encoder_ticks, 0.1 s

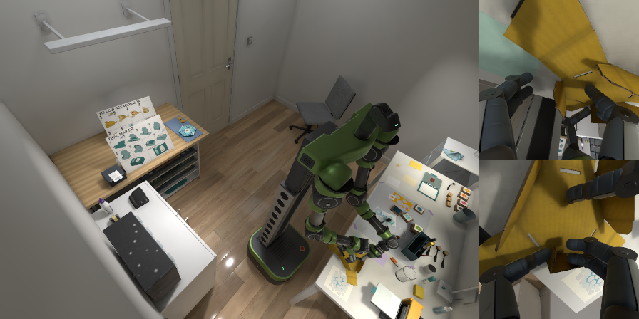R joints -41 6 73 18 -92 56, 385 46 780, 29 -9 -95, 92 -26 30, 20, tips 0 -19 129, 12 18 130, -12 18 131. L joints 3 10 62 43 -86 114, 413 150 783, -49 -13 -86, 40 -91 -9, 80, tips 0 49 146, 12 -48 147, -12 -48 147. Torso joints 743. Base. Camera 182 -910 2278, -44 48 -76, 65 75 10
1577,2115,2881,2257,1003,2682,20,0,-19,129,12,18,130,-12,18,131,2084,2159,2758,2537,1068,3348,80,0,49,146,12,-48,147,-12,-48,147,743,0,0,2048

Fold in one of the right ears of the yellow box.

1561,2107,2897,2261,1001,2700,19,0,-19,129,12,18,131,-12,18,131,2078,2161,2750,2528,1076,3354,86,0,54,146,12,-48,147,-12,-48,147,743,0,0,2048
